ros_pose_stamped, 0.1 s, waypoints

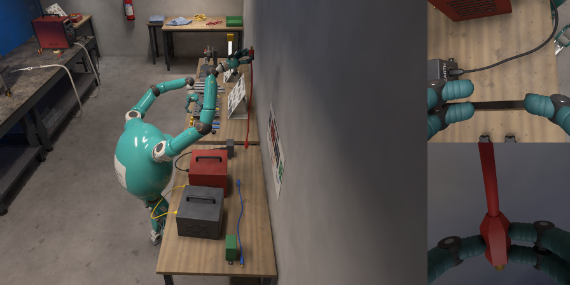R 515 -411 950, 91 -30 29, 31 95 2, 18, tips 0 -20 130, 12 15 132, -12 16 131. L 458 100 353, -13 -41 -91, -67 70 -22, 43, tips 0 31 130, 12 -29 131, -12 -29 131. Base. Camera -603 -1566 1565, 47 64 -60, 80 -60 -1
right_pose: {position: {x: 0.5151, y: -0.4110, z: 0.9503}, orientation: {x: 0.101, y: 0.587, z: -0.120, w: 0.794}}
right_gripper: {position: 0.0179}
right_thumb: {thumb_x: 0.0000, thumb_y: -0.0196, thumb_z: 0.1303}
right_index: {index_x: 0.0115, index_y: 0.0152, index_z: 0.1317}
right_middle: {middle_x: -0.0115, middle_y: 0.0156, middle_z: 0.1311}
left_pose: {position: {x: 0.4577, y: 0.0995, z: 0.3527}, orientation: {x: 0.344, y: -0.914, z: 0.171, w: 0.133}}
left_gripper: {position: 0.0432}
left_thumb: {thumb_x: 0.0000, thumb_y: 0.0308, thumb_z: 0.1296}
left_index: {index_x: 0.0115, index_y: -0.0295, index_z: 0.1305}
left_middle: {middle_x: -0.0115, middle_y: -0.0295, middle_z: 0.1308}
base: {forward: 0.0000, left: 0.0000, turn_left: 0.000}

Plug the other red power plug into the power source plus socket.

right_pose: {position: {x: 0.5020, y: -0.3156, z: 0.9711}, orientation: {x: 0.050, y: 0.589, z: -0.048, w: 0.805}}
right_gripper: {position: 0.0027}
right_thumb: {thumb_x: 0.0000, thumb_y: 0.0020, thumb_z: 0.1138}
right_index: {index_x: 0.0115, index_y: -0.0028, index_z: 0.1188}
right_middle: {middle_x: -0.0115, middle_y: -0.0028, middle_z: 0.1214}
left_pose: {position: {x: 0.4820, y: -0.0073, z: 0.3650}, orientation: {x: 0.431, y: -0.814, z: 0.271, w: 0.280}}
left_gripper: {position: 0.0435}
left_thumb: {thumb_x: 0.0000, thumb_y: 0.0314, thumb_z: 0.1294}
left_index: {index_x: 0.0115, index_y: -0.0297, index_z: 0.1301}
left_middle: {middle_x: -0.0115, middle_y: -0.0295, middle_z: 0.1311}
base: {forward: 0.0001, left: 0.0001, turn_left: 0.000}
